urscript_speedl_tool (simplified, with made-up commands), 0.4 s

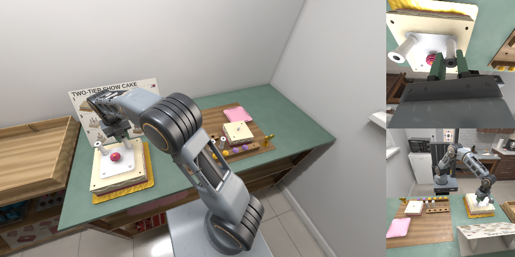R -305 506 400, -1 100 1, 84 0 55, 25. Base. Camera 682, 0 75 66, 100 0 0

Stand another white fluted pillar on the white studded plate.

speedl(in_tool([-0.001, 0.001, 0.012, 0.00, 0.00, 0.00]), a=5)
rq_move(200)
set_base([0.000, 0.000, 0.000])
